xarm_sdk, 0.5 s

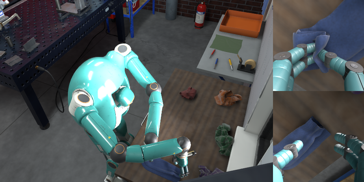R 560 -202 879, 1 0 -100, 71 -71 0, 58, tips 0 -38 146, 12 37 147, -12 37 147. L 370 -160 812, -9 15 -98, 53 -83 -18, 0, tips 0 7 143, 12 -9 145, -12 -8 145. Base. Camera 658 -836 2078, -33 63 -70, 91 42 -4
right.set_servo_cartesian([560.5, -202.1, 879.3, 179.8, -0.4, 45.0])
right.set_gripper_position(388)
right.move_thumb(0.0, -37.8, 145.8)
right.move_index(11.5, 36.9, 147.0)
right.move_middle(-11.5, 36.8, 146.8)
left.set_servo_cartesian([370.2, -159.8, 812.2, -169.9, -0.1, 32.9])
left.set_gripper_position(0)
left.move_thumb(0.0, 6.6, 142.7)
left.move_index(11.5, -9.0, 145.4)
left.move_middle(-11.5, -8.1, 144.9)
base.move(0.0, 0.0, 0.0)

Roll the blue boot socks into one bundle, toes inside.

right.set_servo_cartesian([560.4, -202.2, 879.2, 179.8, -0.4, 45.0])
right.set_gripper_position(385)
right.move_thumb(0.0, -38.2, 145.8)
right.move_index(11.5, 37.2, 146.9)
right.move_middle(-11.5, 36.8, 146.7)
left.set_servo_cartesian([372.2, -164.0, 811.0, -169.6, 0.3, 32.9])
left.move_thumb(0.0, 10.1, 143.2)
left.move_index(11.5, -10.0, 144.8)
left.move_middle(-11.5, -10.3, 145.2)
base.move(0.0, 0.1, 0.0)
